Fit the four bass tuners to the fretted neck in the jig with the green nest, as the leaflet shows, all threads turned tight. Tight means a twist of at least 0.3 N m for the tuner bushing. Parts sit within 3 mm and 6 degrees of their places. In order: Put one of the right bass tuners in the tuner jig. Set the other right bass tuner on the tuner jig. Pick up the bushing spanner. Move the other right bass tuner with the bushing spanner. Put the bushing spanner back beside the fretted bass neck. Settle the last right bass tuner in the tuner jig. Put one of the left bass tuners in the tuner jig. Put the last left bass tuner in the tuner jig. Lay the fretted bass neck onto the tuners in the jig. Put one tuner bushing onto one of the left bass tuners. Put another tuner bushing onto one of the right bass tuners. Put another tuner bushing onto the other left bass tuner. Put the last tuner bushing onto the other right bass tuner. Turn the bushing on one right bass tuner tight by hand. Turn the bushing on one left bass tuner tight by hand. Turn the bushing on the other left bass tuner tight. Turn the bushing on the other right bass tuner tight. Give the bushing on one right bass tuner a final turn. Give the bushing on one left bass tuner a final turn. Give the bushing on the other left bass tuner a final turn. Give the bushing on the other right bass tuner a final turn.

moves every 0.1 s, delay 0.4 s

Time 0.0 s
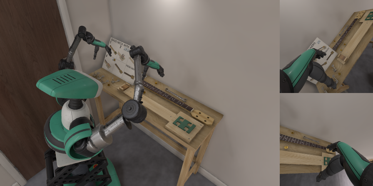C541 R519676489500600500591500542096t515488623i521606624m504606625r487607622l472604602e495664400 L433677551501600500409501458096t515512623i521394624m504394625r487393622l472396602e363698550

hold
B502498502
B507492509
B514484518
B522475528
B529468536
B535462543
B539459547
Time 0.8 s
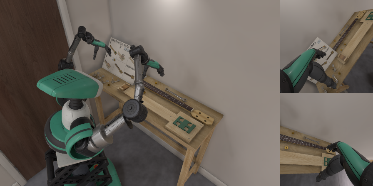C541 R520676491501600500590500544096t515488623i521606624m504606625r487607622l472604602e499664401 L433677551501600500410501456096t515512623i521394624m504394625r487393622l472396602e363698547

B542456551
B543454553
B543454553
B541456551
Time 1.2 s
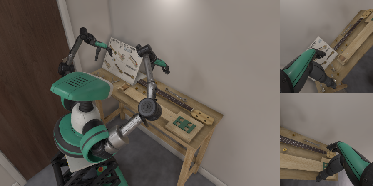C541 R531676497500600500584500554096t515488623i521606624m504606625r487607622l472604602e519664406 L437677546501600500416501446096t515512623i521394624m504394625r487393622l472396602e368698536

B538460547
B533464541
B527471533
B520478524
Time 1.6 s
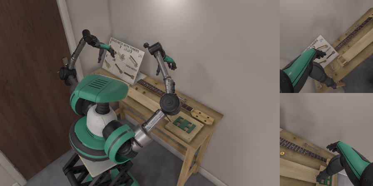C541 R543676506500600500576500565096t515488623i521606624m504606625r487607622l472604602e544664415 L443677542501600501424501435096t515512623i521394624m504394625r487393622l472396602e375698521

B512486515
hold
hold
hold
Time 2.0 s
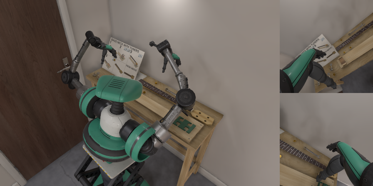C541 R550676514500600500569500572096t515488623i521606624m504606625r487607622l472604602e560664423 L447677540501600501431501428096t515512623i521394624m504394625r487393622l472396602e382698513

L499500500
hold
hold
R500499499
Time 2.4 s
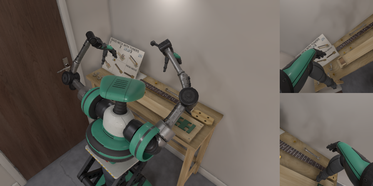C541 R549676515500600500568500573096t515488623i521606624m504606625r487607622l472604602e562664424 L446677539501600501432501427096t515512623i521394624m504394625r487393622l472396602e382698511

hold
hold
hold
hold
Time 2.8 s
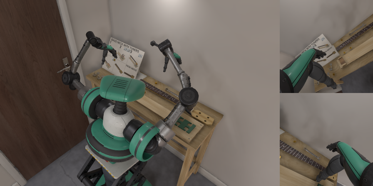C541 R550676515500600500568500573096t515488623i521606624m504606625r487607622l472604602e562664424 L447677539501600500432501427096t515512623i521394624m504394625r487393622l472396602e382698511

R500495499e499496499 L500496499e499496499
R498486498e496488497 L498487498e498488497
R497476497501500499500e493479496 L498478497501500499500e496478495
R497471498e491475496 L498472497e495471494
R499472499e491474497 L499473499e494469493
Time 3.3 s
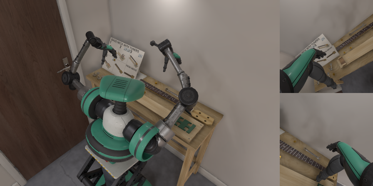C541 R550676515500600500568500573096t515488623i521606624m504606625r487607622l472604602e562663424 L447677539501600500432501427096t515512623i521394624m504394625r487393622l472396602e382697511

R501477500e492475497 L500476500e494470493
R502482501e494478497 L501480501e494474493
R502484502e495480498 L501482501e495476494
R501487502500500501500e497481498 L502486502e496480496
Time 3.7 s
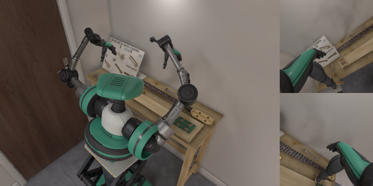C541 R549666514501600501568499573096t515488623i521606624m504606625r487607622l472604602e558654423 L446668539502600501432502427096t515512623i521394624m504394625r487393622l472396602e380686509

R501493501e499487498 L502493502499500501500e498487498
R501500500
R502503501499500500500
hold
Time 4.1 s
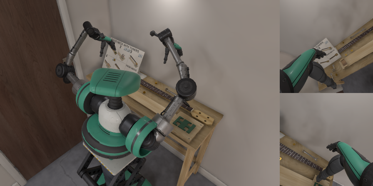C541 R550658515501600501568499573096t515488623i521606624m504606625r487607622l472604602e556645421 L446659539501600501432502427096t515512623i521394624m504394625r487393622l472396602e378676507

hold
hold
hold
L500500500
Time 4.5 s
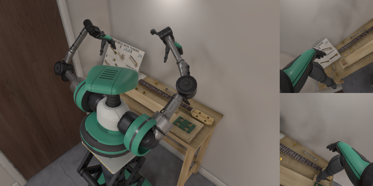C541 R550658515500600500568500573096t515488623i521606624m504606625r487607622l472604602e556644421 L447659539500600500432500427096t515512623i521394624m504394625r487393622l472396602e378675507

L502501502
L504503503501500500500
L506505504501500501500
L507507505501500501500
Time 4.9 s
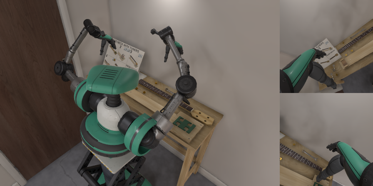C541 R550658515500600500568500573096t515488623i521606624m504606625r487607622l472604602e556644421 L447659539501600500432501427096t515512623i521394624m504394625r487393622l472396602e378675507

L508509506501500501500e497497498
L508511507501500501500e497498497
L508512509501500501500e497497497
L509516510501500501500e498499498
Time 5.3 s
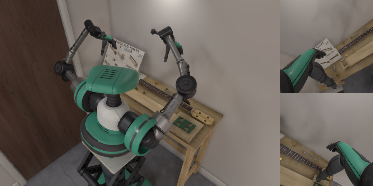C541 R550658515500600500568500573096t515488623i521606624m504606625r487607622l472604602e556644421 L449661541500600501432501427096t515512623i521394624m504394625r487393622l472396602e378675507

L508516511501500501500e498499498
L508518511501500501500e496501497
L507520511501500501500e496499496
L506521511e496500496
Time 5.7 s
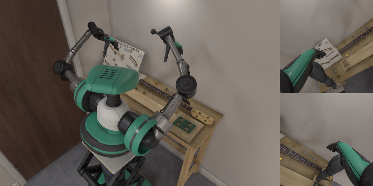C541 R550658515500600500568500573096t515488623i521606624m504606625r487607622l472604602e556644421 L452665544498600502432500427096t515512623i521394624m504394625r487393622l472396602e377674505

L504523512e495501495
L503523511500499500500e495504496
L502525510e494505495
L502525509e495503495
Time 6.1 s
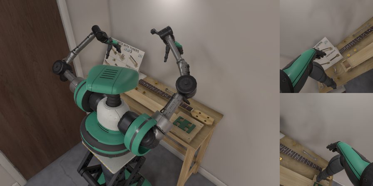C541 R550658515500600500568500573096t515488623i521606624m504606625r487607622l472604602e556644421 L455674549496600503432500427096t515512623i521394624m504394625r487393622l472396602e376674504

L501525508499500499500e495504495
L501523507e494506495
L501522505499500498500e495508496
L501521504e497506497
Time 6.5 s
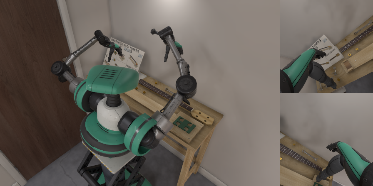C541 R550658515500600500568500573096t515488623i521606624m504606625r487607622l472604602e556644421 L456683553496600503432500426096t515512623i521394624m504394625r487393622l472396602e374676502

L501519503499500499500e497505497
L501516502499501499500e498504498
L501513501e498504498
L501509501499500499500e498503498
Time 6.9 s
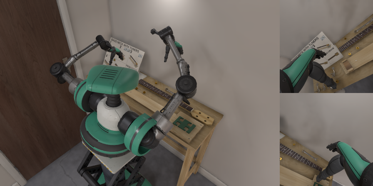C541 R550658515500600500568500573096t515488623i521606624m504606625r487607622l472604602e556644421 L457692556498600502432500426096t515512623i521394624m504394625r487393622l472396602e372678501

L501506500e498503499
L500503500
hold
hold
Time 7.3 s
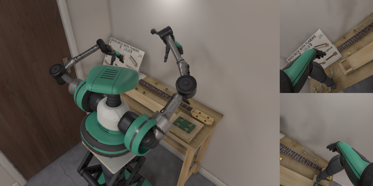C541 R550658515500600500568500573096t515488623i521606624m504606625r487607622l472604602e556644421 L457699557499600500432500427096t515512623i521394624m504394625r487393622l472396602e372680500

hold
hold
R499500500501500501500
R497502501502500504500
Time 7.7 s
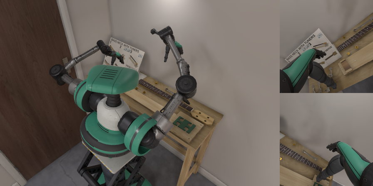C541 R550658515500600500568500573096t515488623i521606624m504606625r487607622l472604602e556644421 L457700557500600500432500427096t515512623i521394624m504394625r487393622l472396602e372680500

R494504503504500507500
R491506506505500512500e506504497
R487507507507500517500e509505494
R483507508509500522500e512507492
R479507508510501526500e514509491
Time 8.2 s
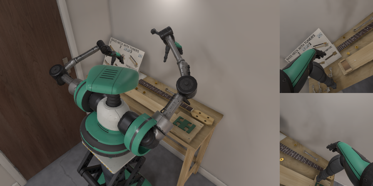C541 R548659516493600504568502573096t515488623i521606624m504606625r487607622l472604602e557645421 L457700557500600500432500427096t515512623i521394624m504394625r487393622l472396602e372680500

R476504508510503531500e515511489
R475499506510505537500e517513488
R474493504510506543500e519516486
R476486502509508549500e520518484
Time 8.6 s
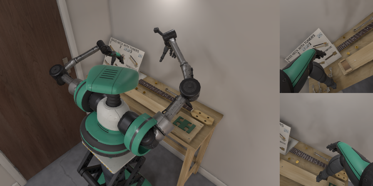C541 R539662520463592515566515574096t515488623i521606624m504606625r487607622l472604602e561648418 L457700557500600500432500427096t515512623i521394624m504394625r487393622l472396602e372680500

R481478500506511554500e520520481
R490470498504513559500e520522480
R500465495501514563500e520524475
R515463493498515567500e519525472
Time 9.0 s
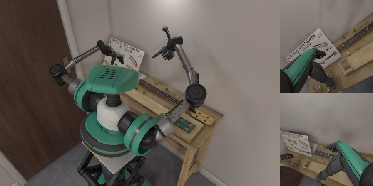C541 R529658522424559528558539572096t515488623i521606624m504606625r487607622l472604602e568654413 L457700557500600500432500427096t515512623i521394624m504394625r487393622l472396602e372680500

R531461491495515570500e517522471
R546463488493515572500e515522470
R560466483493514572500e513521467
R570471477493512571500e511520464
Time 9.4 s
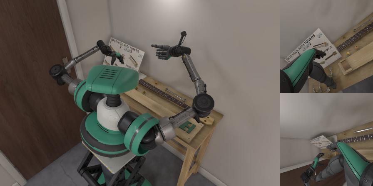C541 R527642521413485546521574564096t515488623i521606624m504606625r487607622l472604602e576662404 L457700557500600500432500427096t515512623i521394624m504394625r487393622l472396602e371680500

R577477471494511568500e509520462
R580489466494510566500e506518460
R579499463494510565500
R574510460494509564500
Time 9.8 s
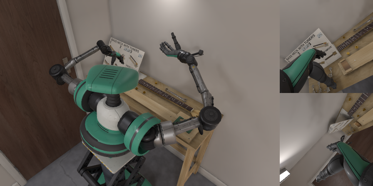C541 R552626516472429564457569558096t515488623i521606624m504606625r487607622l472604602e581670390 L457700557500600500432500427096t515512623i521394624m504394625r487393622l472396602e371679500

R566526459494509563500
R557535458494509561500e495512460
R546543458493509559500e493511463
R538551456492509557500e490508461
